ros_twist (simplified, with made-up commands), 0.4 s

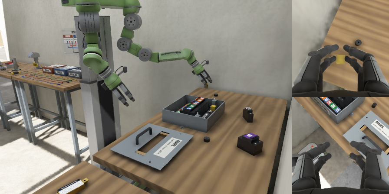R 454 -335 152, 38 42 -82, 75 -67 0, 51, tips 19 -34 147, 18 34 147, -18 34 147, -18 -34 147. L 583 407 77, 58 19 -79, 31 -95 0, 10, tips 18 14 145, 18 -12 145, -18 -18 147, -18 19 147. Base. Camera 1090 -1061 485, -56 76 -32, 81 58 -4

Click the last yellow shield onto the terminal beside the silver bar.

right_twist: {linear: {x: 0.000, y: 0.000, z: 0.000}, angular: {x: 0.00, y: 0.00, z: 0.00}}
right_gripper: {position: 0.051}
right_thumb: {thumb_x: 0.000, thumb_y: 0.000, thumb_z: 0.000}
right_index: {index_x: 0.000, index_y: 0.000, index_z: 0.000}
right_middle: {middle_x: 0.000, middle_y: 0.000, middle_z: 0.000}
right_ring: {ring_x: 0.000, ring_y: 0.000, ring_z: 0.000}
left_twist: {linear: {x: 0.015, y: -0.031, z: 0.055}, angular: {x: 0.00, y: 0.00, z: -0.02}}
left_gripper: {position: 0.000}
left_thumb: {thumb_x: 0.001, thumb_y: -0.060, thumb_z: -0.030}
left_index: {index_x: 0.000, index_y: 0.081, index_z: -0.045}
left_middle: {middle_x: 0.000, middle_y: 0.076, middle_z: -0.049}
left_ring: {ring_x: 0.000, ring_y: -0.077, ring_z: -0.047}
cmd_vel: {linear: {x: 0.000, y: 0.000}, angular: {z: 0.000}}
